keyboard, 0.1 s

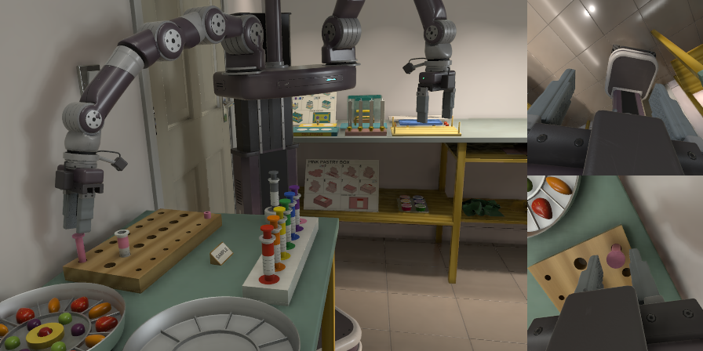R -407 334 874, -14 97 -18, -83 -2 56, 35. L 470 199 1246, 0 100 0, -85 0 -52, 94. Base. Camera 450, -1 27 96, 100 5 0

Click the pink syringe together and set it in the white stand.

R> f4 s1
